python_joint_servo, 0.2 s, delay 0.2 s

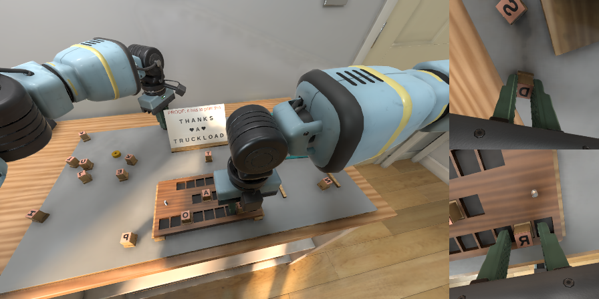R joints 138 21 -101 121 99 -78 87, 380 -39 864, 1 0 -100, 19 -98 0, 34. L joints 130 17 -108 45 -74 84 -86, 691 212 858, 0 1 -100, -93 38 0, 17. Torso joints 322. Base. Head 0 47. Camera 220 0 1222, 68 0 -73, 0 -100 0
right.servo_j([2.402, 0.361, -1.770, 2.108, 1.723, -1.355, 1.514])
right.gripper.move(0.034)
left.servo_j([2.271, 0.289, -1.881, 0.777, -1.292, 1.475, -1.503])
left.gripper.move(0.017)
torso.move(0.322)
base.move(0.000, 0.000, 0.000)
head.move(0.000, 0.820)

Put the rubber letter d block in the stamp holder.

right.servo_j([2.429, 0.366, -1.732, 2.096, 1.771, -1.387, 1.483])
left.servo_j([2.310, 0.298, -1.871, 0.793, -1.285, 1.515, -1.481])
left.gripper.move(0.000)
head.move(-0.002, 0.820)
